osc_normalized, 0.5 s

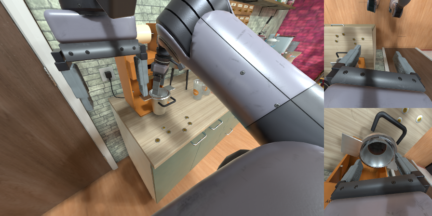R 584 -251 175, 11 12 -99, -74 67 0, 94. L 339 -46 322, 0 0 -100, 0 100 0, 94. Camera 135 -39 435, 70 -36 -62, -46 -89 0

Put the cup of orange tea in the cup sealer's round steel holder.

[-0.122, -0.258, 0.470, 0.000, 0.000, 0.000, -1.00, 0.000, 0.000, 0.000, 0.000, 0.000, 0.000, -1.00]
